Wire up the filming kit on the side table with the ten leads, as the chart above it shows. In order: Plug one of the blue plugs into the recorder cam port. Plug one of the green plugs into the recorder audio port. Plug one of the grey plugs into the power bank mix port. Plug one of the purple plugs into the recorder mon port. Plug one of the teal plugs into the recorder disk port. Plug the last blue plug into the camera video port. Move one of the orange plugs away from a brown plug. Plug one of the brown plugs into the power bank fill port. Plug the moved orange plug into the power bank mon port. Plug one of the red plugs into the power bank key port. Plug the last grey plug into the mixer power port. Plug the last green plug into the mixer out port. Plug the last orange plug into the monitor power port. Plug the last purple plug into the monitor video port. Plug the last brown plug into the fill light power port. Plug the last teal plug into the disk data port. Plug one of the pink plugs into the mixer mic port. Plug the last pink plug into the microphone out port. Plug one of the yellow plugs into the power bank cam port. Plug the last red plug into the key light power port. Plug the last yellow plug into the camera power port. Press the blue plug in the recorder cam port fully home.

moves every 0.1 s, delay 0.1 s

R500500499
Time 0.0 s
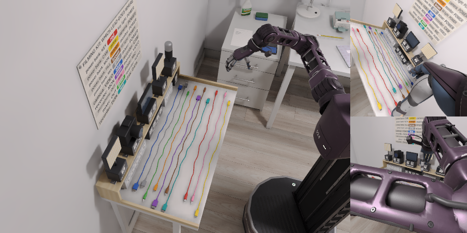C551 R573743520500600500401500489081t513490603i518589604m503590605r489590602l476588586e653728543

Rm500499500
Ri498500500m500484499r500491501l500498501
Ri496500500m500463488r500464495l502480506
Ri496500500m501453468r502447473l505455497
Ri497500500m502465463r502457456l506449473
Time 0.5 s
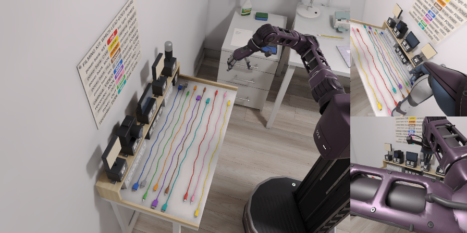C551 R573743520500600500401500489068t513490603i514589604m504552592r489553596l478565591e653729543

Rl503468461
Rm501496489l502490471
Rm500499495l500500486
Rt500501500i500499500m500500496r500501496
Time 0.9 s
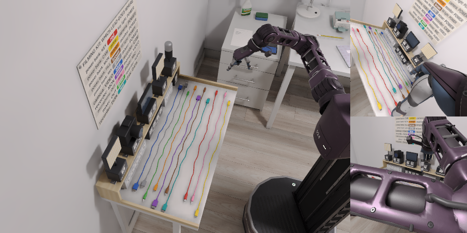C551 R573743520500600500401500489060t513489603i513589604m505536566r491533559l482532553e653729543

Rt500512501i500489501r500501496
Rt500514501i500485501
Rt500514501i500485501
Rt500512500i500487500
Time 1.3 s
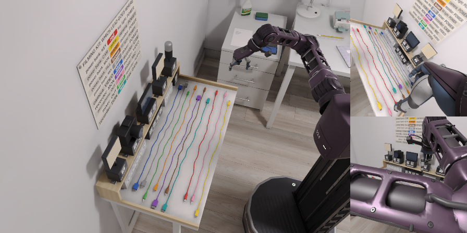C551 R573743520500600500401500489040t513503605i513574605m505536563r491534556l482532551e653729543

Rt500513500i500488500
Rt500512500i500488500
Rt500510500i500495500
Rt500501500i500496500
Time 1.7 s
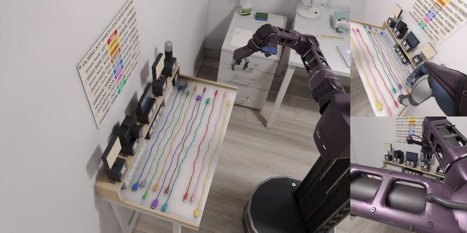C551 R573743520500600500401500489019t513517605i513561605m505536563r491534555l482532551e653729543

Rt500503500
Rt500502499i500495499m500500499l501501499
Rt501512497i501488497m500500498r500500498l501501498
Rt500505499i500495499m500500499r501500500l500500499
Rt501511498i501490498m500500498r500500498l500500499
